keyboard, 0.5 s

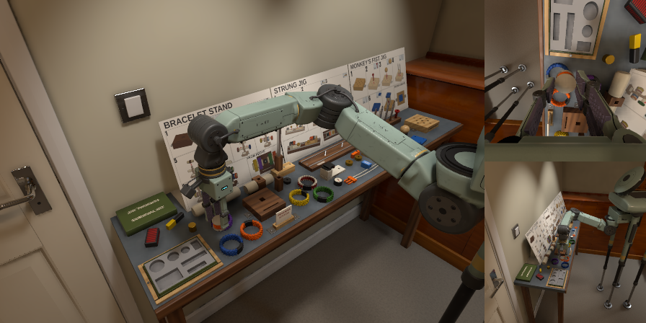R -91 540 577, 0 100 0, -64 -1 76, 36. Base. Camera 1474, -3 54 84, 100 5 0

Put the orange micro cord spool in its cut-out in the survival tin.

> x9 B 32 92 -2.4
